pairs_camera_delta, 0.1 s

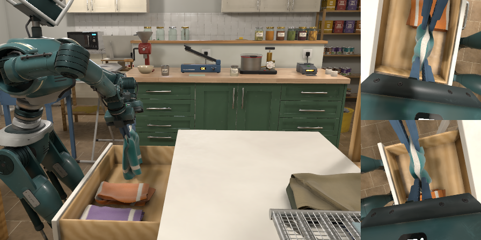R -222 61 1353, 16 76 63, 99 -10 -12, 6. L -214 41 1443, 11 98 -18, -98 13 15, 8. Base. Camera 1312, 0 -96 -28

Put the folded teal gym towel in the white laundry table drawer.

R: position x=+2 y=+5 z=+1 rotation rx=+0.0 ry=+0.5 rz=+0.0 grip=-1 | L: position x=+2 y=+5 z=+1 rotation rx=+0.0 ry=+0.4 rz=+0.1 grip=-1
